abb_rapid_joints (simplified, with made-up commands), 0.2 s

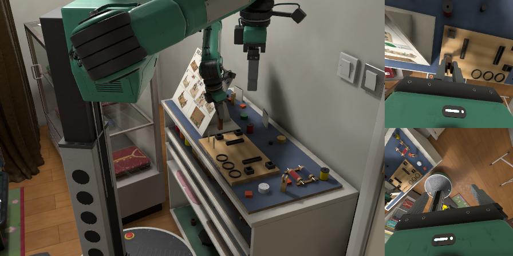R joints 132 61 -110 116 -65 97 -126, 467 -306 559, 0 0 -100, 0 -100 0, 110. L joints 77 61 -124 136 37 -71 120, 349 283 148, 19 10 -98, 49 -87 0, 17. Torso joints 797. Base. Camera 460 -1191 911, -13 86 -49, 99 14 -2
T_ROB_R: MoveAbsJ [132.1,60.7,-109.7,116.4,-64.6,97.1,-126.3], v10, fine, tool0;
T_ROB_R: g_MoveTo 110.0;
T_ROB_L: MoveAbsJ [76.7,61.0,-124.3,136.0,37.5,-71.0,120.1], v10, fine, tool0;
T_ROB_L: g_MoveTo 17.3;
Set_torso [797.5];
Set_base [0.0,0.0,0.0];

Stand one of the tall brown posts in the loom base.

T_ROB_R: MoveAbsJ [132.0,60.8,-109.8,116.5,-64.7,97.0,-126.3], v10, fine, tool0;
T_ROB_L: MoveAbsJ [73.6,60.6,-123.1,134.4,35.8,-70.4,120.1], v80, fine, tool0;
T_ROB_L: g_MoveTo 8.7;
Set_torso [798.5];
